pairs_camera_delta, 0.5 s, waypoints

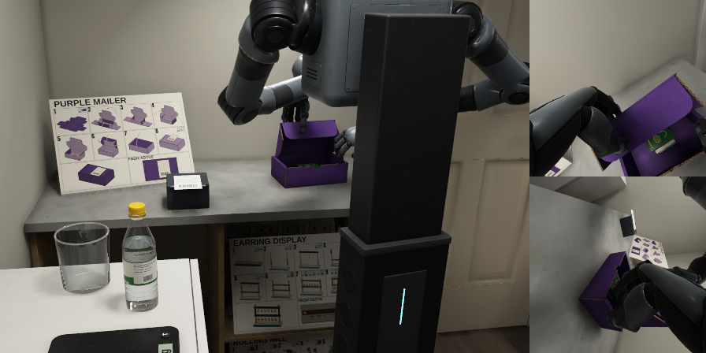R 273 -71 1794, -23 56 80, -95 4 -30, 31, tips 17 24 123, 26 73 125, 6 70 125, -15 70 121. L 112 -157 1799, 2 98 22, 32 20 -93, 36, tips 17 -19 124, 26 -71 124, 6 -72 124, -15 -71 121. Base. Camera 1457, 2 -95 -33

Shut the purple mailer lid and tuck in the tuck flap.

R: position x=+40 y=-20 z=-15 rotation rx=-15.5 ry=+11.2 rz=+6.0 grip=-2 thumb thumb_x=+0 thumb_y=+0 thumb_z=+0 index index_x=+0 index_y=-2 index_z=+0 middle middle_x=+0 middle_y=+0 middle_z=+0 ring ring_x=+0 ring_y=+0 ring_z=+0 | L: position x=+9 y=+30 z=-18 rotation rx=+16.1 ry=-1.6 rz=+5.6 grip=-16 thumb thumb_x=+1 thumb_y=-5 thumb_z=-1 index index_x=+0 index_y=+3 index_z=+0 middle middle_x=+0 middle_y=+1 middle_z=-1 ring ring_x=+0 ring_y=+0 ring_z=+0 | base forward=+0 left=+0 turn_left=+0.0
